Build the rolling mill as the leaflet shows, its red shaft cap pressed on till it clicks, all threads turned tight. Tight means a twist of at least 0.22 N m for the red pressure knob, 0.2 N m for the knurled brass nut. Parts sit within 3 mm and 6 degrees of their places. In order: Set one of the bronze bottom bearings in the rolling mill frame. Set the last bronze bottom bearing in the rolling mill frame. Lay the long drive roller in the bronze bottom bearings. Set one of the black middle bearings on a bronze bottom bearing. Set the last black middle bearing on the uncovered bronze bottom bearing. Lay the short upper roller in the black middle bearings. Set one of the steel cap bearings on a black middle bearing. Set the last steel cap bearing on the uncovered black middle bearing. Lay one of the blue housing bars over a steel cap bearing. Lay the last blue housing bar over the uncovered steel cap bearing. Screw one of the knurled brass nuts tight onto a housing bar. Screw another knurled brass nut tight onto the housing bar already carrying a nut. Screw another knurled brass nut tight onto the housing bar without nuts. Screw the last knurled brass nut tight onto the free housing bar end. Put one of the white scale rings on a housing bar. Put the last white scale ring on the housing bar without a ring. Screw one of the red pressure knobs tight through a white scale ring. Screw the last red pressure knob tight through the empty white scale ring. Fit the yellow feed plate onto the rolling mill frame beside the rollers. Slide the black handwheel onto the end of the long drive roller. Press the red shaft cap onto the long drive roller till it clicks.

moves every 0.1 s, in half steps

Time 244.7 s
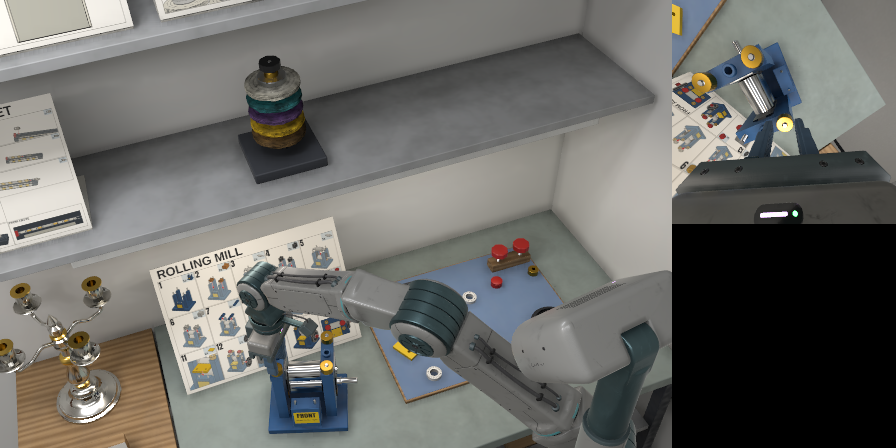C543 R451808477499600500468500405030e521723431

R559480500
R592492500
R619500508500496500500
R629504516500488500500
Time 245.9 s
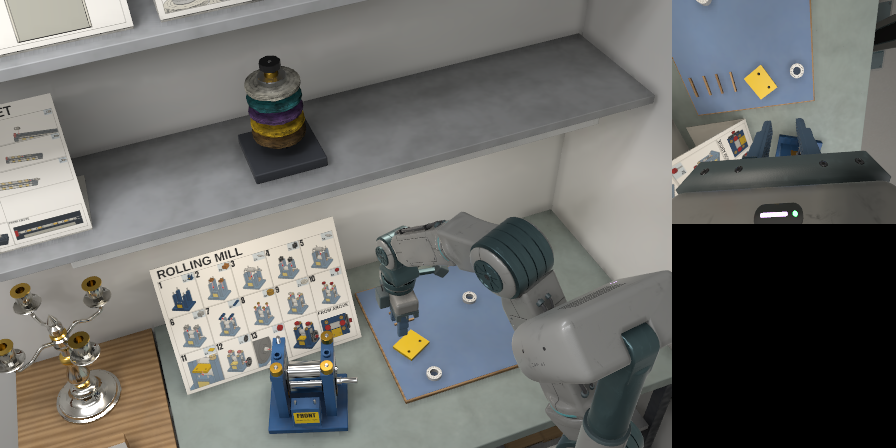C543 R513815503499600501526501404033e551705443

R606528583500446500500
R606526583500444500500
R606526583500444500500
R605526584500444500503
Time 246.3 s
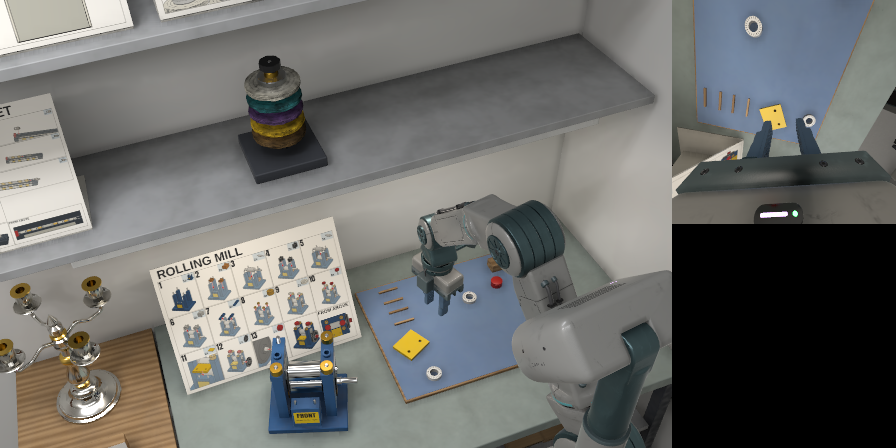C543 R536821522499600501564501423035e559707455

R607528585500446500500
R606528583500446498500
R606526583500446498500
R606526583500444500500
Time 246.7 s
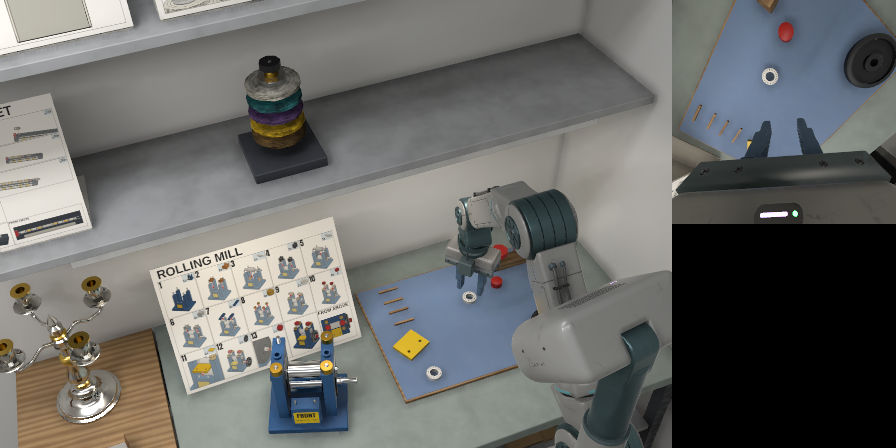C543 R558827539500600500588500453036e568713469

R606526583500444500500
R606528583502444500500
R606528583502446500500
R606528583502446500503
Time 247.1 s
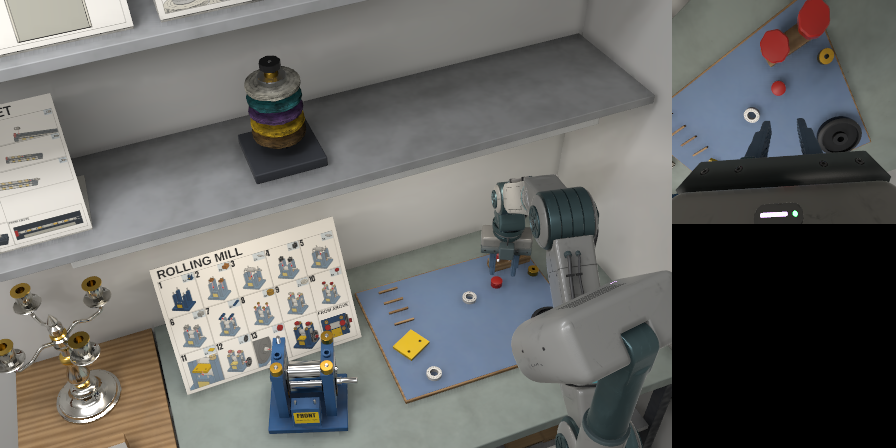C543 R579832556499600501599501489037e581722481

R604526582500446500500
R598524579500448500500
R583522566500458500500
R562520547502468500500
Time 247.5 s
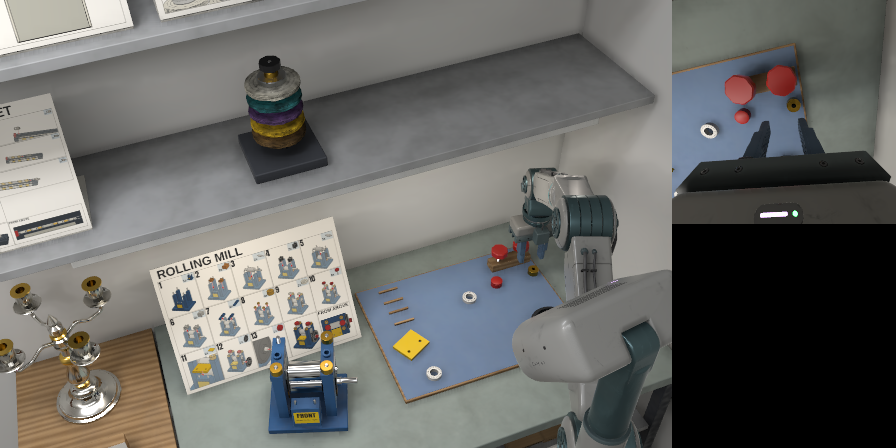C543 R598837570499600500598501522039e594736492

R533522527502482500500
R516522511502492498500
R503518505
R502508502
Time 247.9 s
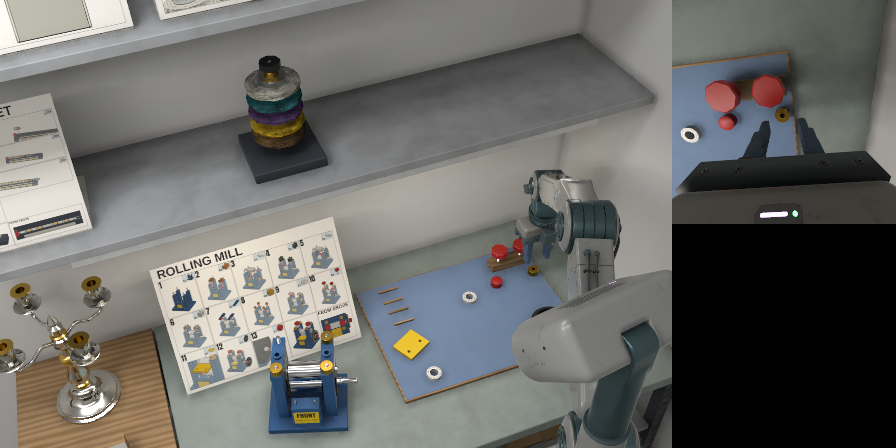C543 R601841573499600501596500528039e597741495

R500504500500500500500
hold
hold
hold
hold
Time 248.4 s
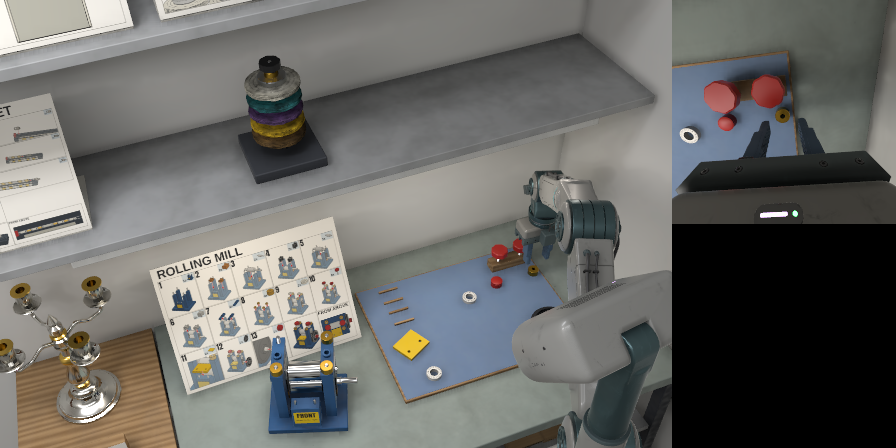C543 R601841573499600501596500528039e597741495

R498510500
R498522500500498500500
R496542497
R498550498
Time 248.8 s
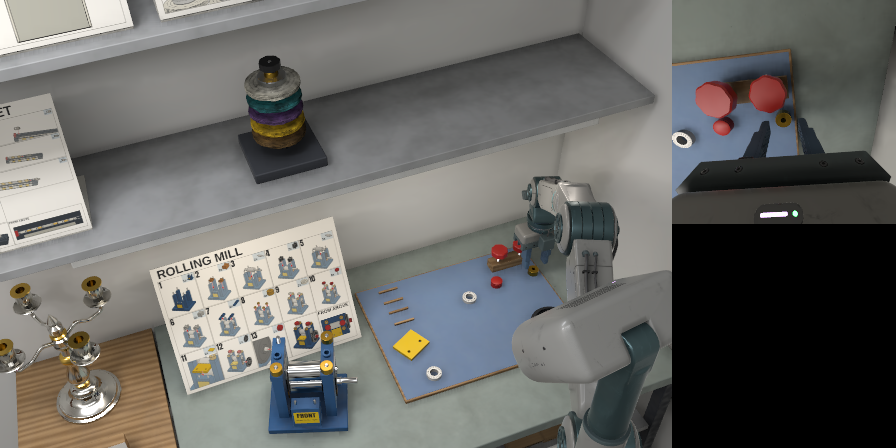C543 R600847573499600501596500529039e597743496

R498546498
R500530500
R500516500
R500506500
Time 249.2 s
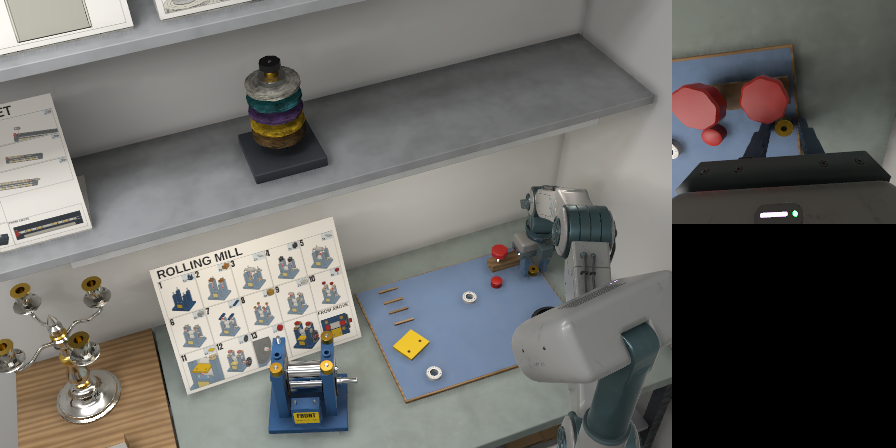C543 R600852573499600501596500529039e597747498

R500502500
hold
hold
R500500500500500500460
hold
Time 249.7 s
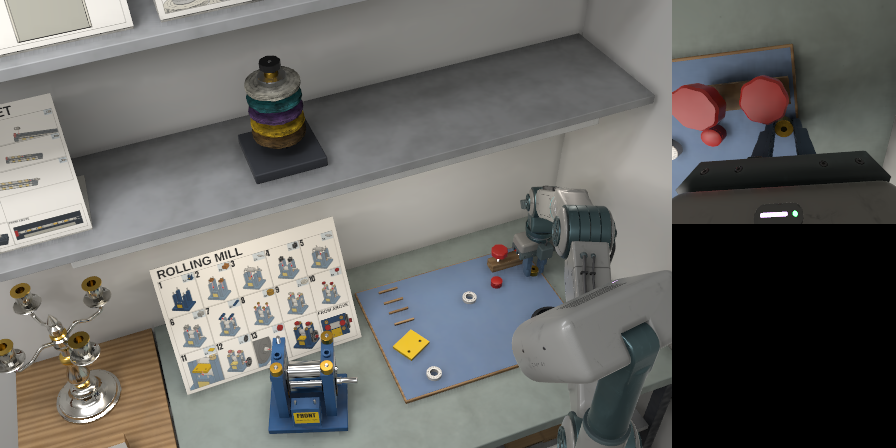C543 R600853573500600501596500529025e597747498

hold
hold
R500492500
R500476500
R496450497500496500500
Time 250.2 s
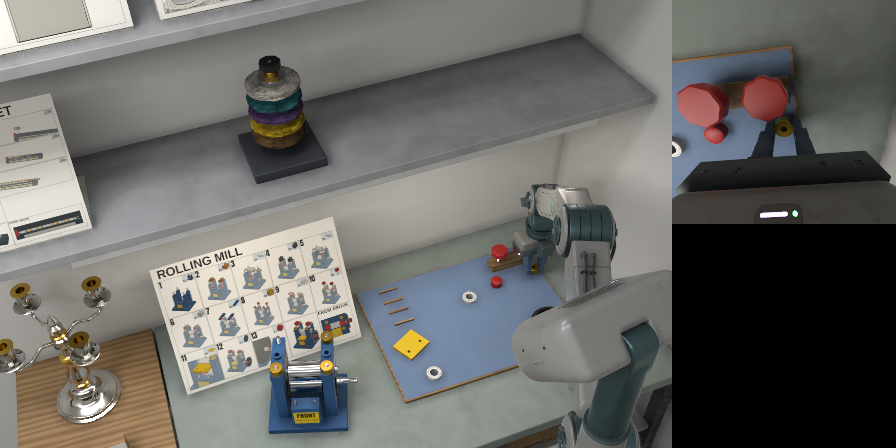C543 R600850573500600501596500529025e597746497

R487426491500490500500
R471422482500476500500
R453438470500460500500
R433458458498442500500
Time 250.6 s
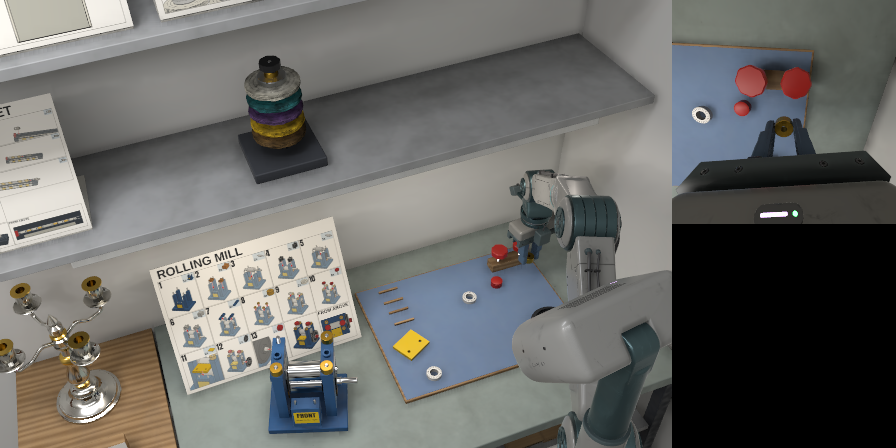C543 R595837569499600501590500543025e596736492

R420470449498430500500e490450467
R411474443500424500500
R410474441500422502500
R409474443500422502500
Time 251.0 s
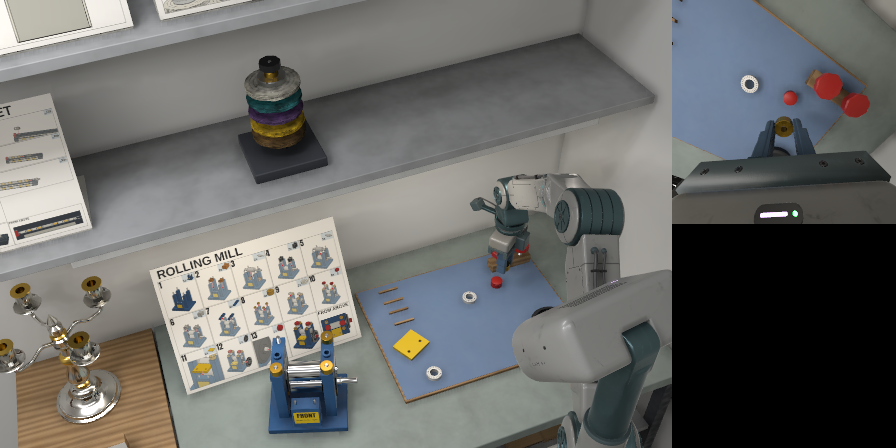C543 R578832558499600501558500582025e593726485

R409474443500422500500
R409476443500422500500
R408474441498422500500
R409474443498424500500
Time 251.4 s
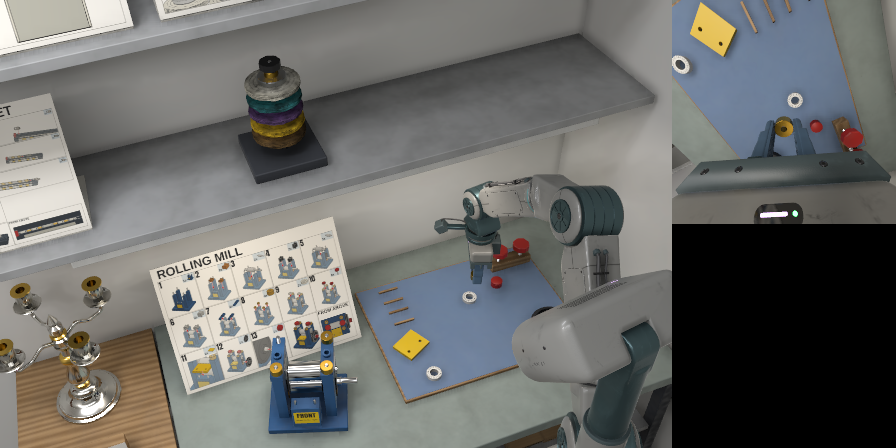C543 R558826545499600500500500600025e590719479

R409476443500424500500
R410476441500422502500
R410476441500422502500
R411474443500422500500
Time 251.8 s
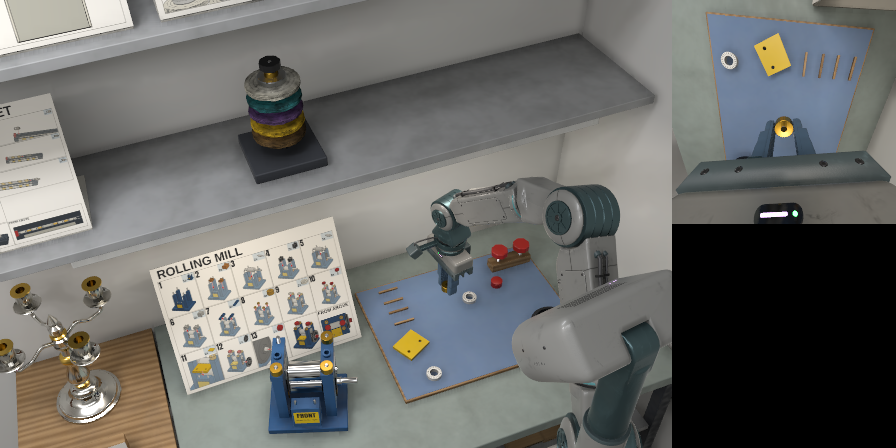C543 R542822535499600500454499589025e586715475

R411474443500422500500
R409474443500422500500
R409476443500424500500
R410476441500424500500
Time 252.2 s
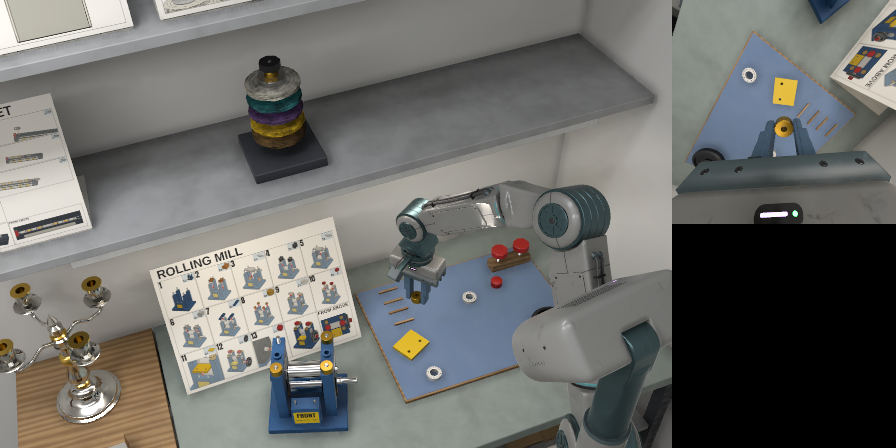C543 R522816522499600500411499546025e581714473

R410476441500424502500
R409474443500422502500
R411474443500422500500
R409476443500422500500
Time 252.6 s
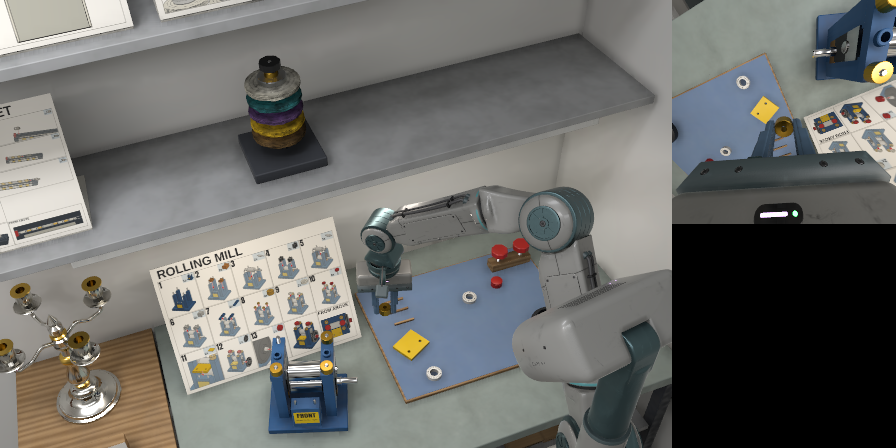C543 R504811510499600500400499493025e576715473

R409476443500422500500
R405476444500426502500
R398478449500432502500
R392482458500444500500
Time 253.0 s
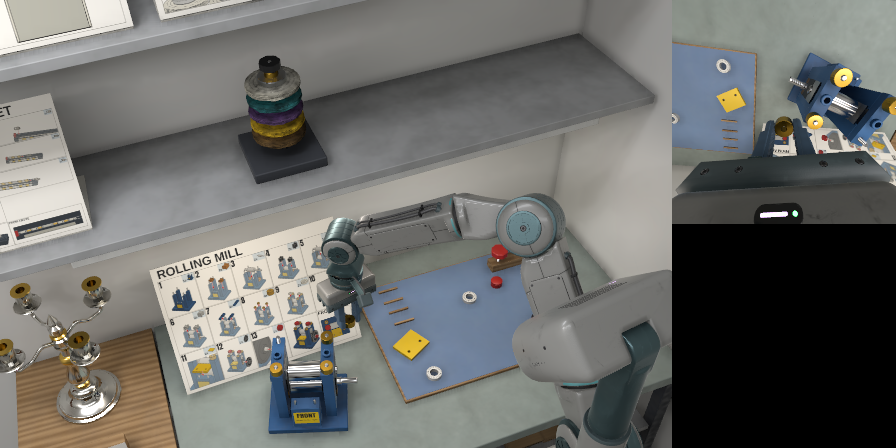C543 R484806499499600499416499446025e566719475

R391488472500460500500
R395492485500478500500
R399496494500490502500
R405498497
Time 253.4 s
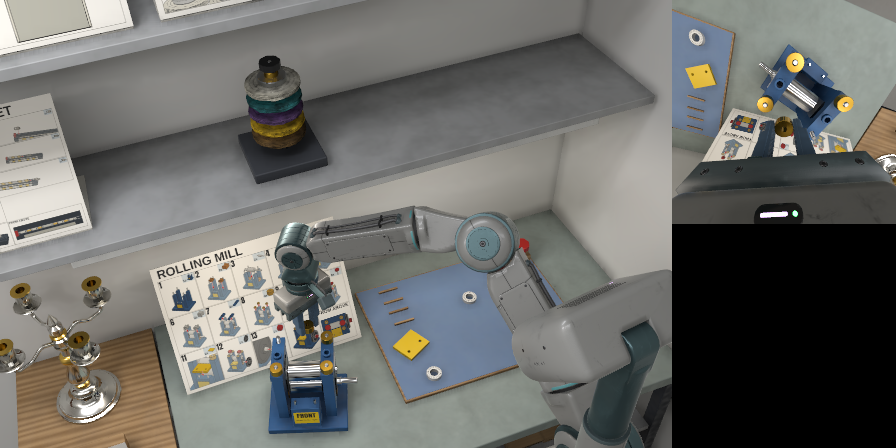C543 R465805496499600499425499434025e550729476

R408500500
R427504500502500500500
R453510501
R480510500
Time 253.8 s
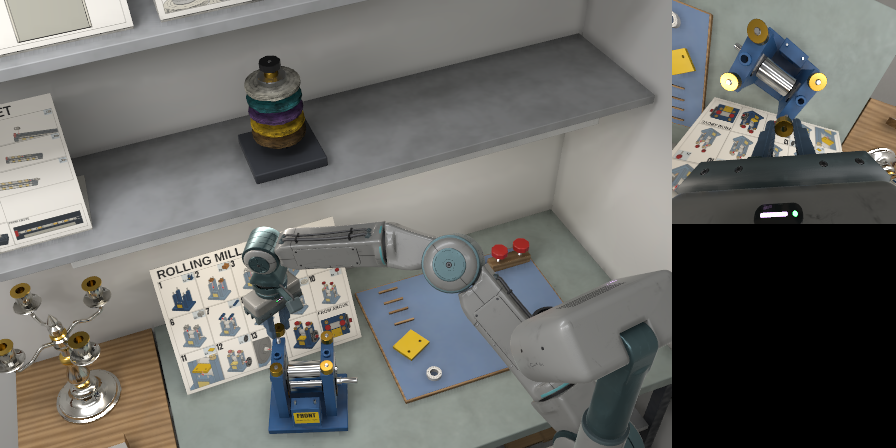C543 R450806496499600499425499433025e536738474

R494504501
R498502500
hold
R500500500
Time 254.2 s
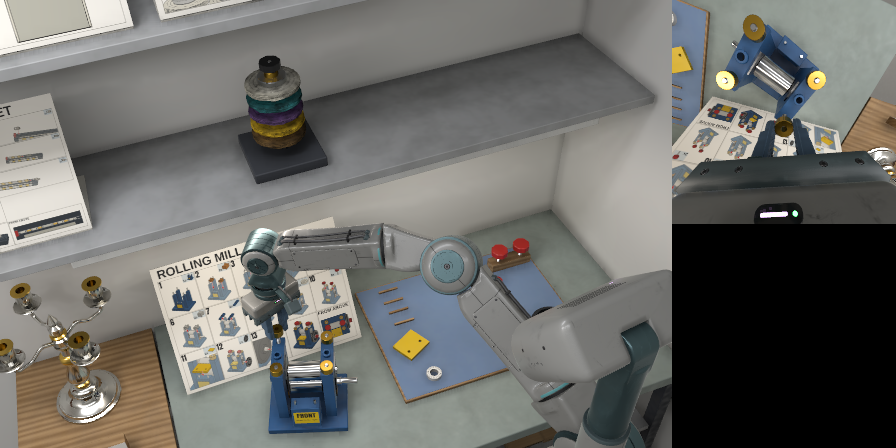C543 R449807496499600499425499433025e535739474

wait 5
R500502500
R500506500
R500510500
R500510500500500498500
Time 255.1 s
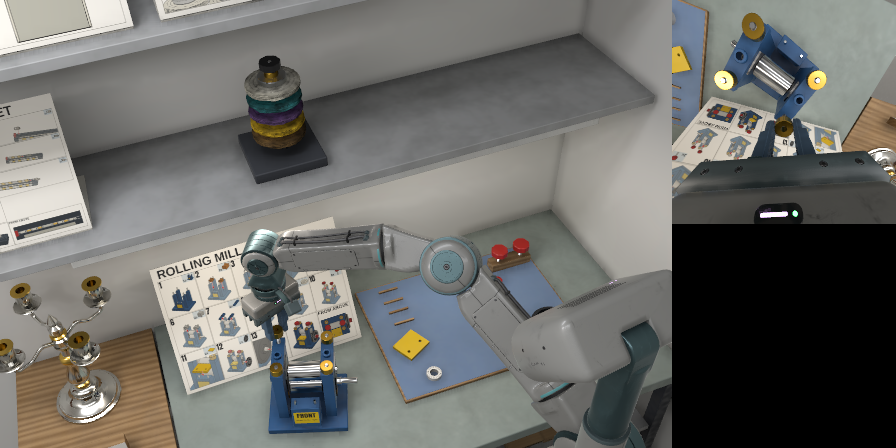C543 R449808496499600499425499433025e534740474

R500510500
R500510500
R500510500
R500510500
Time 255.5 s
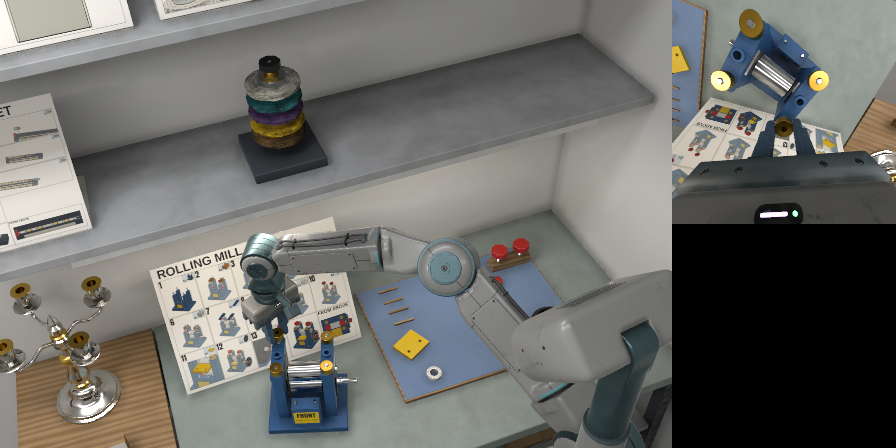C543 R449810496500600500425500433025e534741474

R500510500
R500512500e503510507
R500510500
R500512500
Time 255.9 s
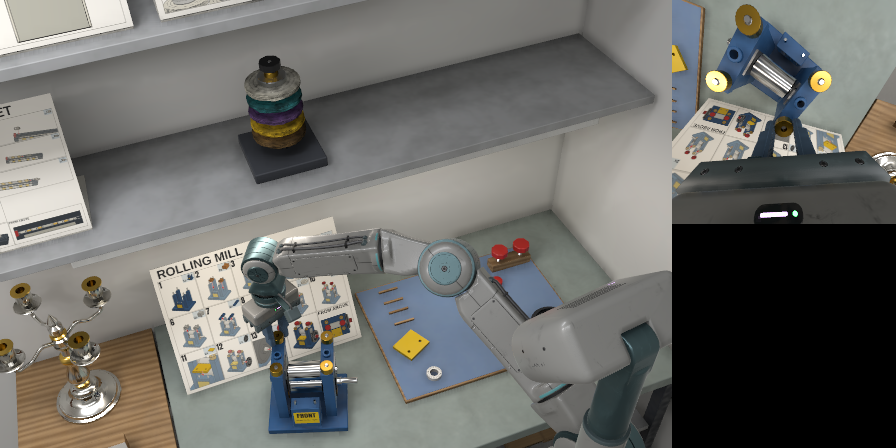C543 R449812496500600500425500433025e534742475

R500508500
hold
hold
R500504500500546500500
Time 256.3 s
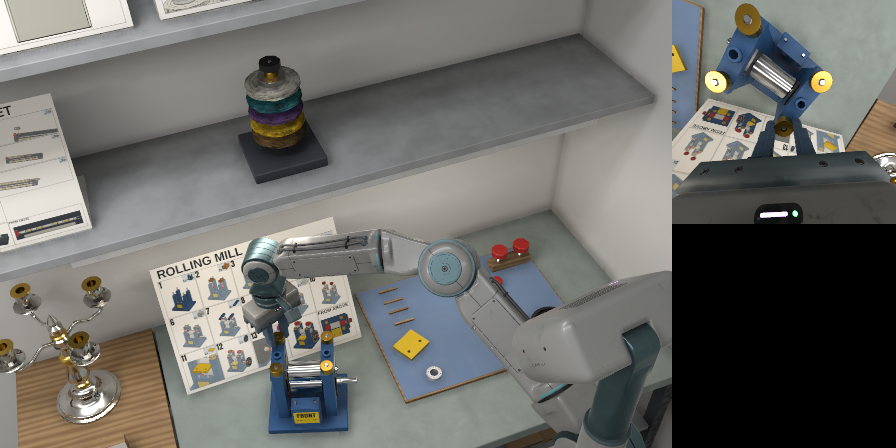C543 R449813496500600500425500433025e534742475

R500502500500592500500
R502500500500618500500
R502500500500618500500
R502500500500618500500
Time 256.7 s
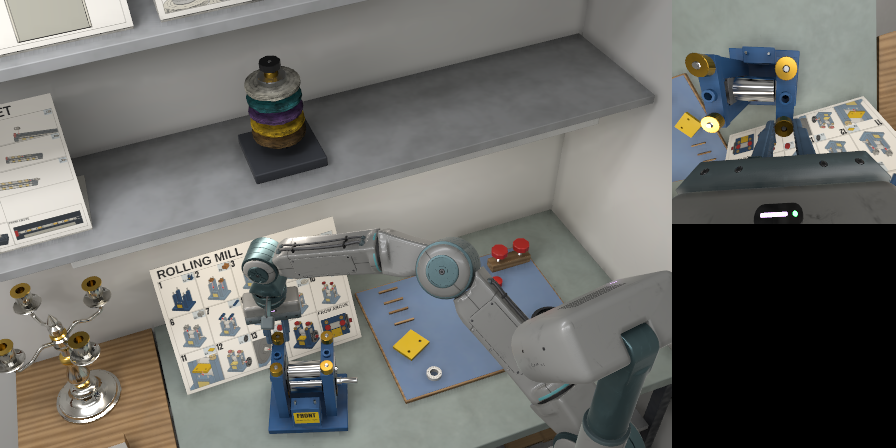C543 R449813496499600499400499498025e533739472

R502500500500618500500
R502500500500618498500
R502500500500618498500
R502500498502618500500
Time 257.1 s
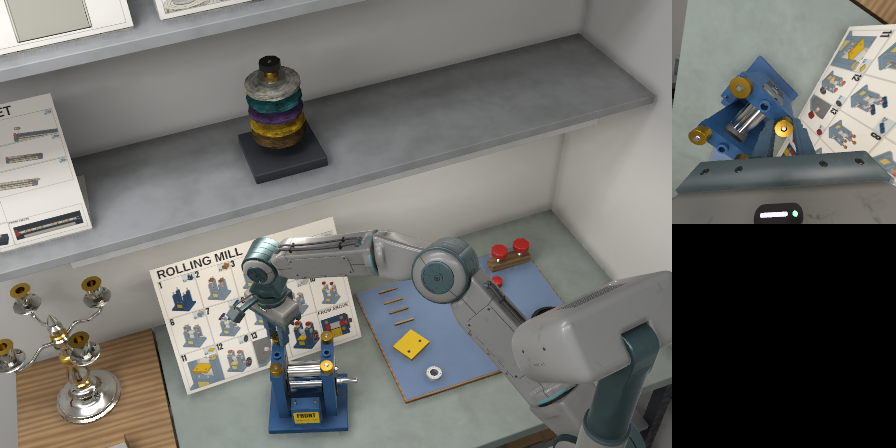C543 R449813496499600499430500572025e531736468

R502500498500618498500e493490484
R502502498500618498500
R500500498500618498500
R500500498500618500500
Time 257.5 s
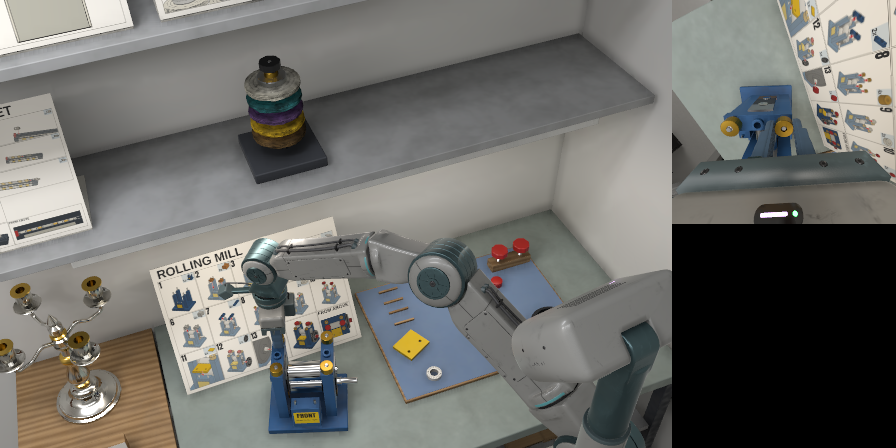C543 R449813496500600500505500600025e529734464

R500500498500618500500
R500502498500620500500
R500502498500620500500
R500502498500618500500
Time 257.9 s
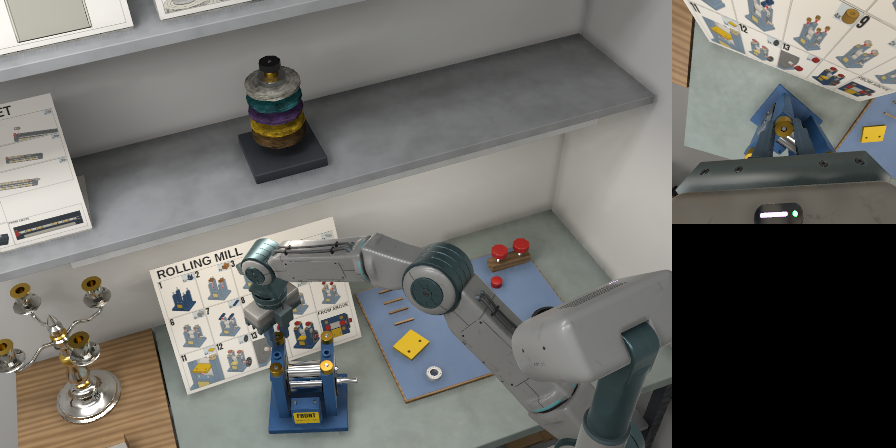C543 R449813496499600500577501564025e527732459

R500502498500618500500
R500502500500618500500
R500502500500618498500
R500502500500618500500
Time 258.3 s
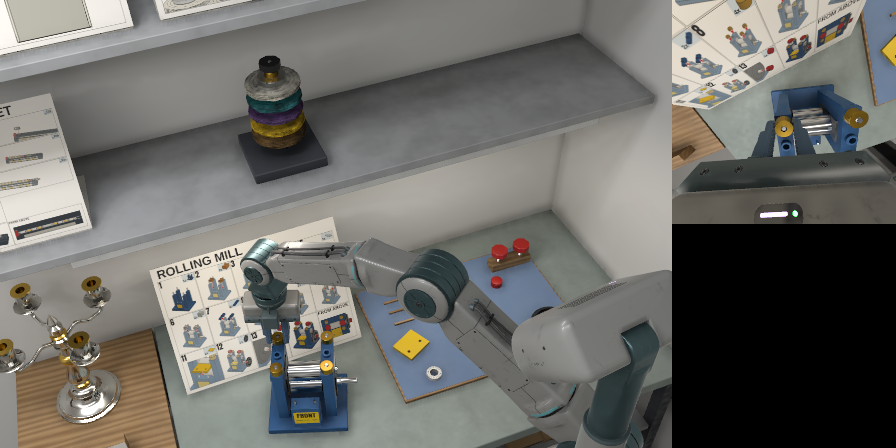C543 R449813495499600500599500488025e524732455

R500502500500618500500
R498502500500618500500
R500502500500618500500
R500502500500618500500
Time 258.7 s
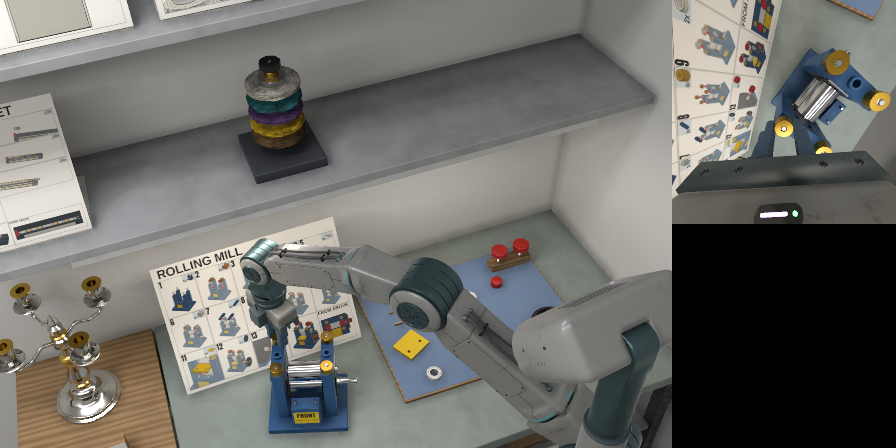C543 R449813496499600500558500419025e521732450

R500500500500610498500
R500500500500572498500
R500500500500530500500
R500500500500506500500
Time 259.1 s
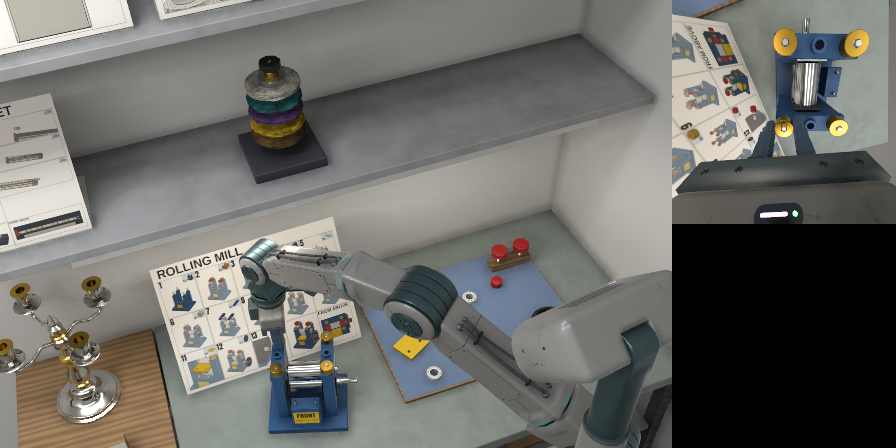C543 R449813496500600500510500400025e519733447

hold
hold
R500502500500500500510
R502502500500492500506
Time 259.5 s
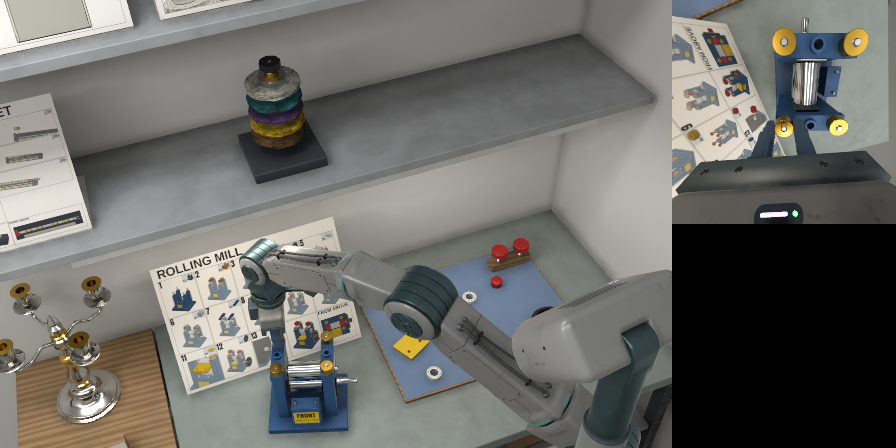C543 R449813496500600500509500400035e519733447

R502502500500454500500
R502498500500412500500e516496522
R502498500500388502500
R502498502500382502500
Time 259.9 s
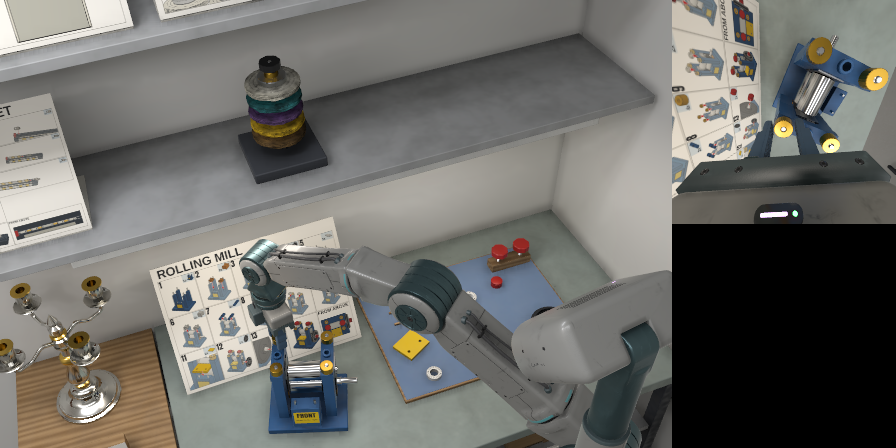C543 R449813496499600500556500417031e521732451

R500500500500382500500
R498500500500382500500
R500500500500382500500
R502500500500382500500
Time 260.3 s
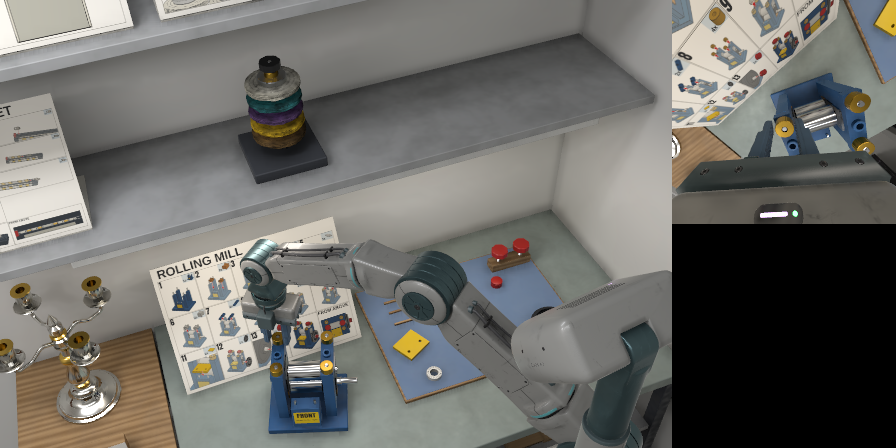C543 R449813496499600500597501474031e524732455

R502500500500382500500
R500500500498382500500
R500500500500382500500
R500500500500382500500
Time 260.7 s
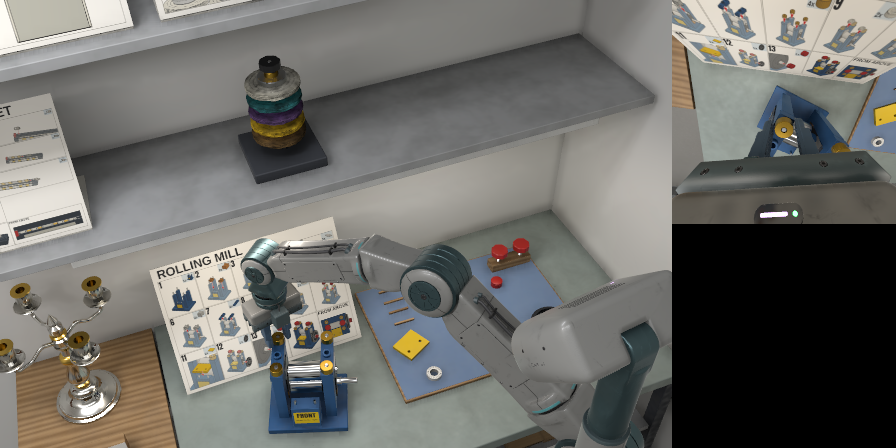C543 R449813496499600500579501562031e527733459

R500500498500382500500
R500500502500382500500
R500500500500382500500
R500500500500382500500
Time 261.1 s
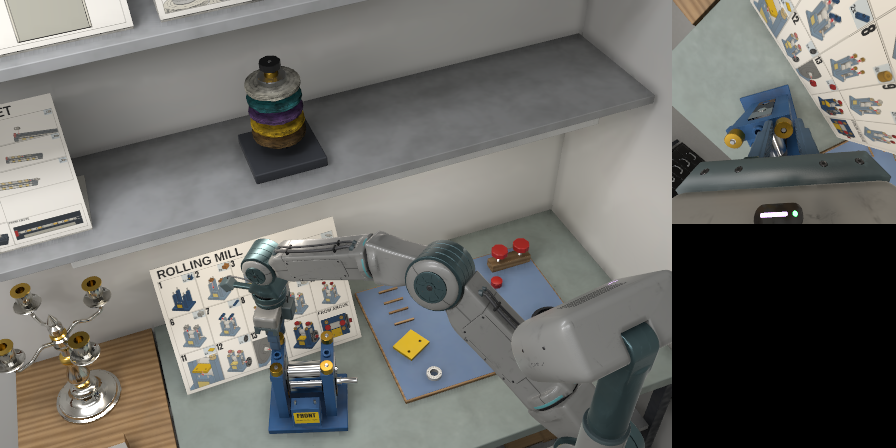C543 R449813496499600500508500600031e529734463

R500500500500382500500
R500500500500382500500
R502500500500382500500e513514525
R502500498500382500500
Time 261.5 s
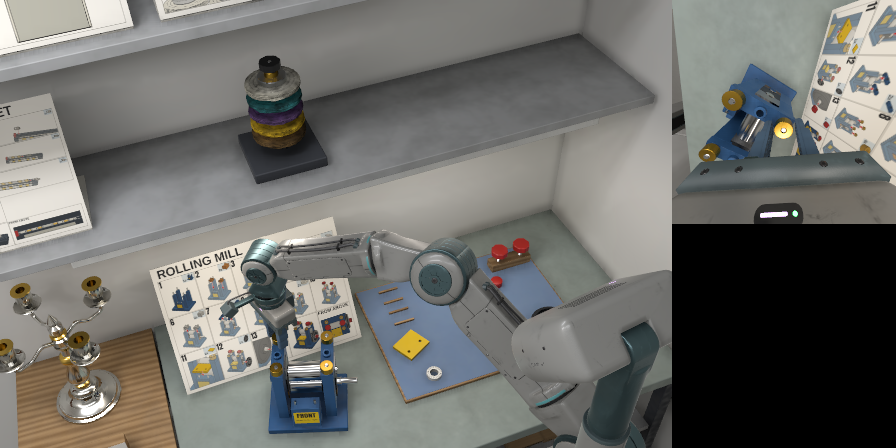C543 R449813496499600500441500580031e531737468

R502500500500382500500
R500498500500382500500
R500500500500382500500
R500500502500382500500
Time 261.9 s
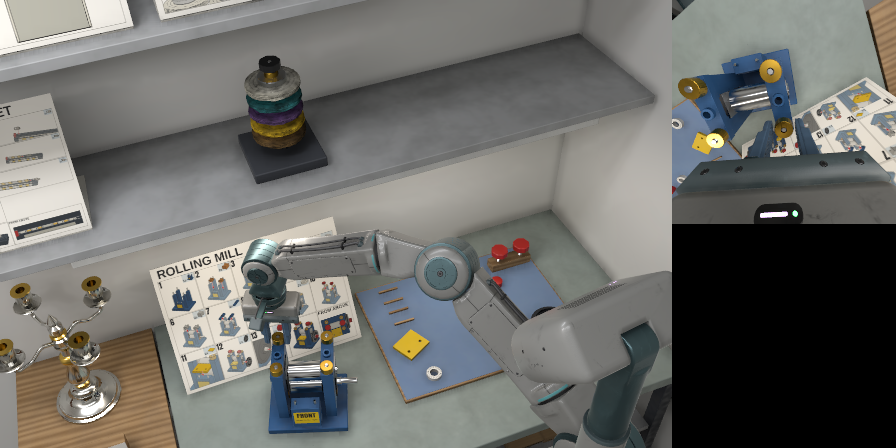C543 R449813496500600500400500501031e533739472

R500500500500382500500
R500500498500388500469
R500500500500426500500
hold
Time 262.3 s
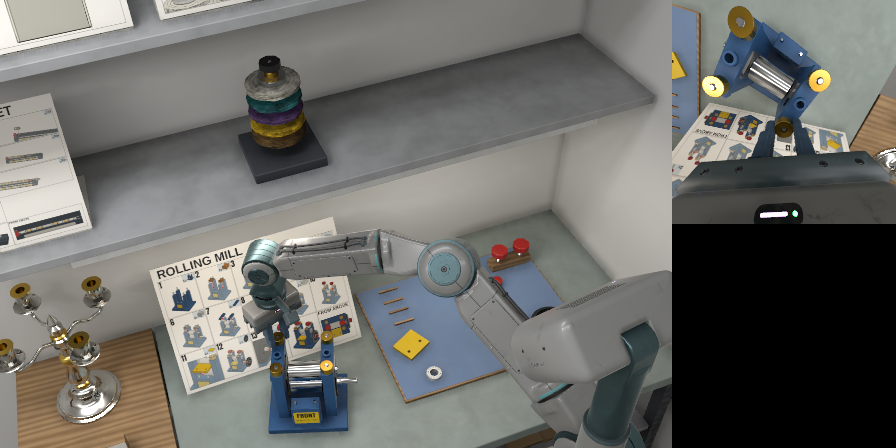C543 R449813496500600500424500435025e534742475

hold
R500500500500508502500
R500500500500546500500
R500500500500588500500e497492493
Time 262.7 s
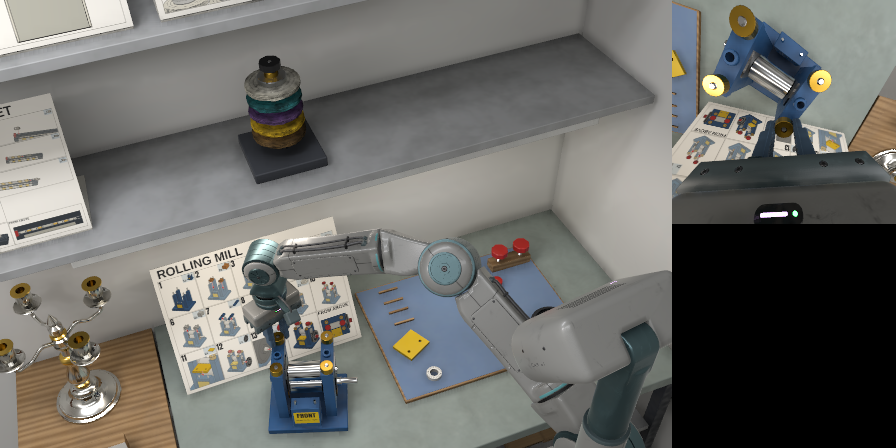C543 R449813496500600500423500437024e534741474

R500500500500614500500
R500500500500618500500
R500500500500618500500
R500500500500618500500
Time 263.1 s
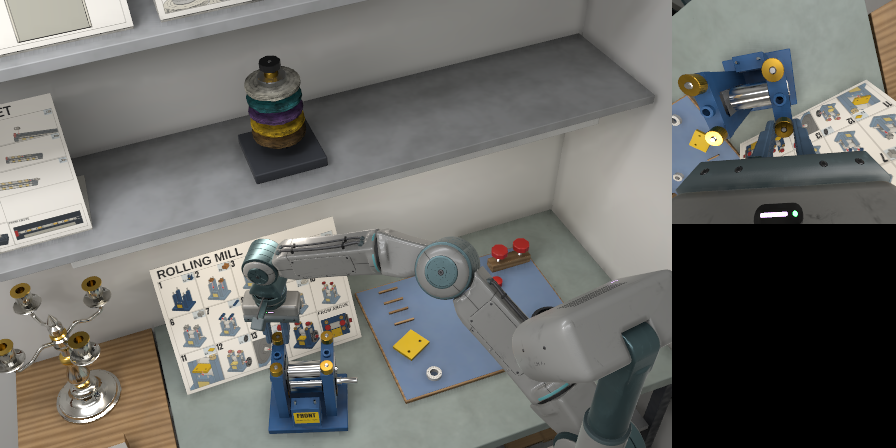C543 R449813496500600500400500508024e532739471

R500500500500618500500
R500500500500618500500
R500500500500618500500
R500500500500618500500
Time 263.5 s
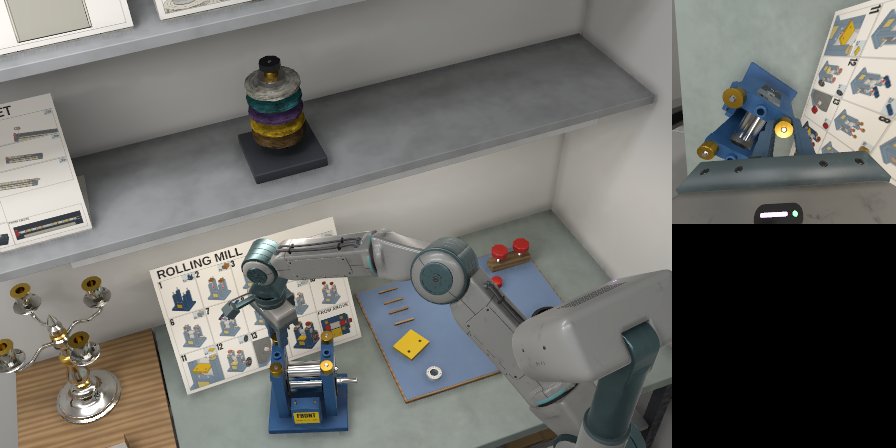C543 R449813496499600499446500584024e530736467

R500500500500618500500
R500500500500618500500
R500500500500620498500
R500500500500620498500
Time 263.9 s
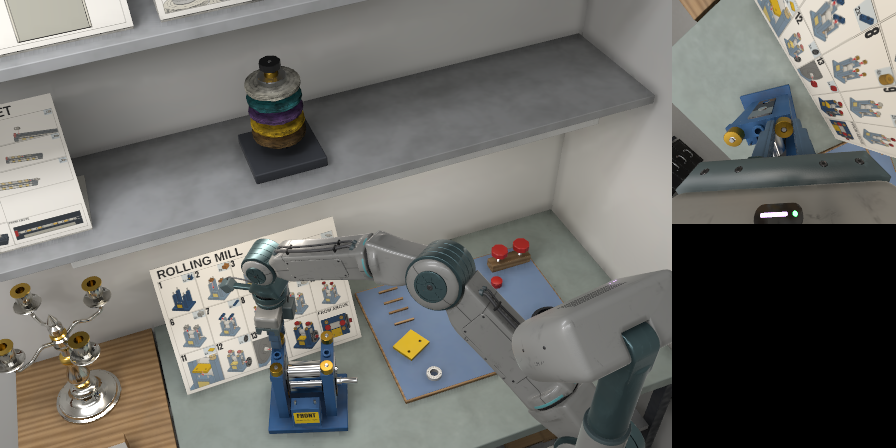C543 R449813496499600499515501599024e528734462

R500500500500618500500e491496484
R500500500502618500500
R500500500500618500500
R500500500500618500500
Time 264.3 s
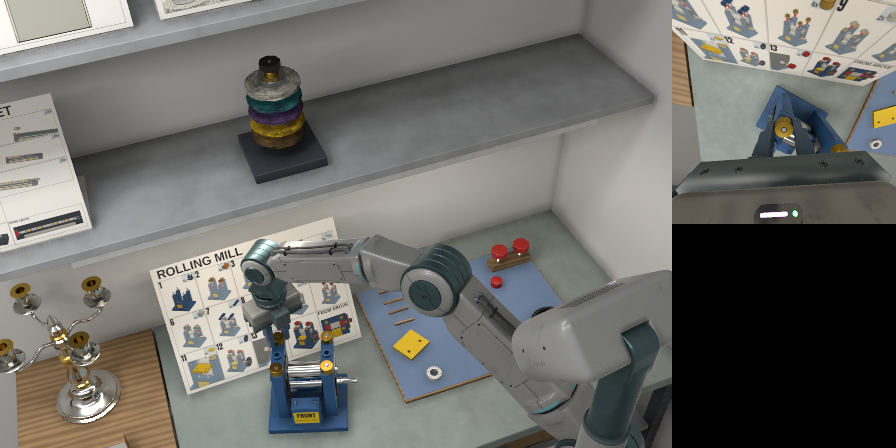C543 R449813496499600500583501556024e526733459

R500500500500618500500
R500500500500618500500
R500500500500618498500
R500500500500618498500
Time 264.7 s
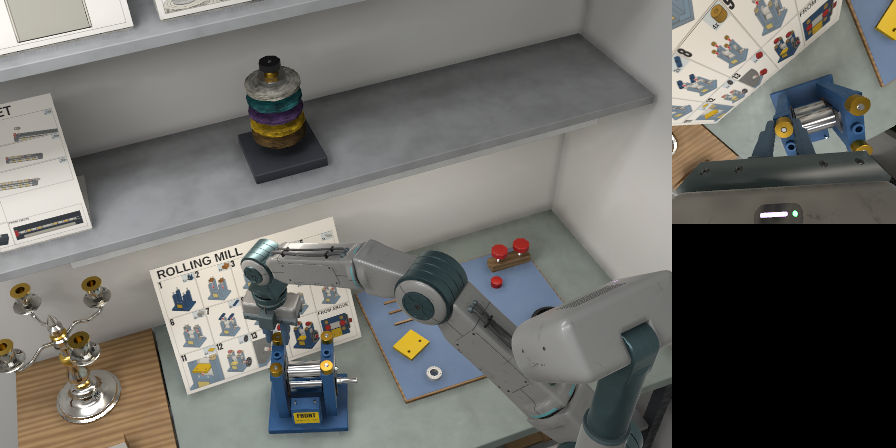C543 R449813496499600499597501477024e523732454

R500500500500618498500
R500500500500618500500
R500500500500618500500
R500500500500612498500
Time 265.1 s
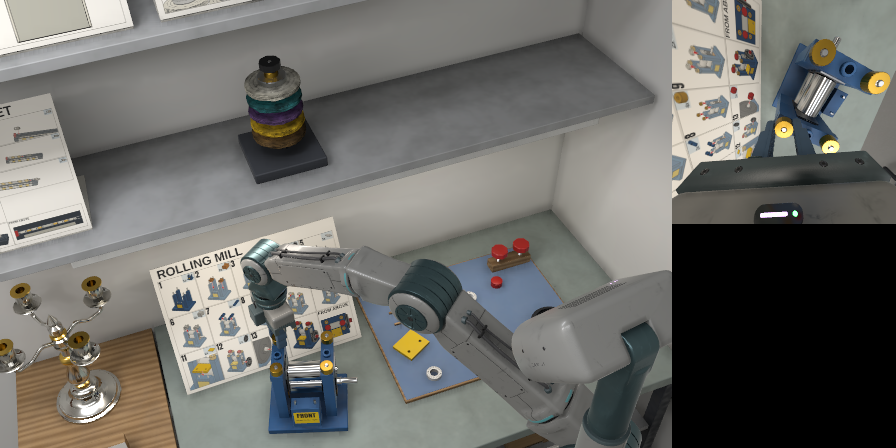C543 R449813496499600499541500409024e521732449

R500500500500574498500
hold
hold
hold
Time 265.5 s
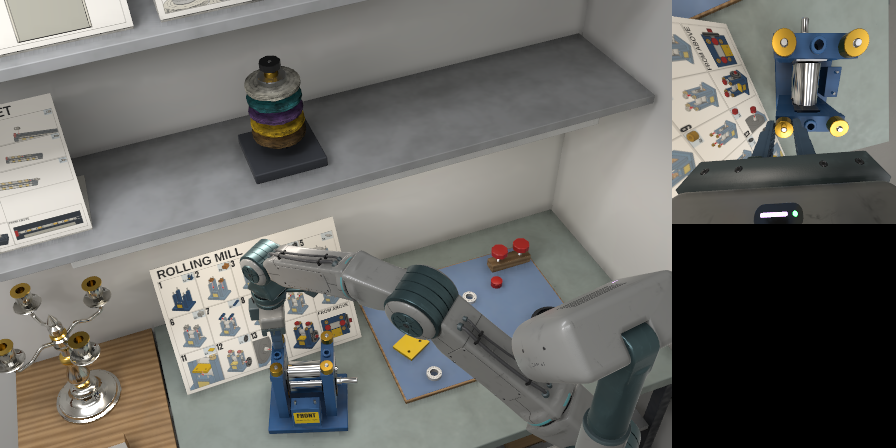C543 R449813496500600499509499400024e519733448

R500500500500500500510
R500500500500500500506
hold
hold
